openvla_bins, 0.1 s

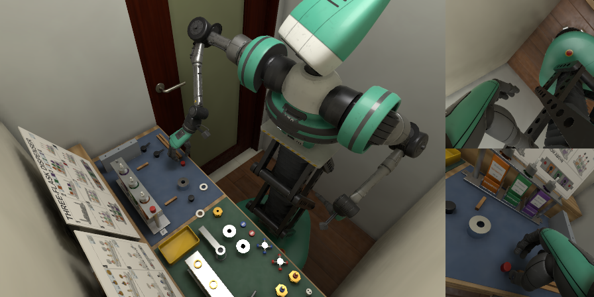R -179 33 1204, 0 66 75, -88 37 -32, 30, tips 14 25 125, 23 69 125, 6 69 126, -10 40 66, -22 39 59. L 422 229 1140, -25 -23 94, -64 -69 -34, 96, tips 15 12 123, 21 -106 124, 4 -106 125, -13 -107 122, -28 -104 102. Base. Camera 1846, 0 -66 -76

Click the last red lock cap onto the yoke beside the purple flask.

127 132 132 128 128 128 79 128 128 128 128 128 128 128 128 128 128 128 128 128 128 128 128 128 128 128 128 128 255 128 128 128 128 128 128 128 128 128 128 128 128 128 128 128 128 128 128
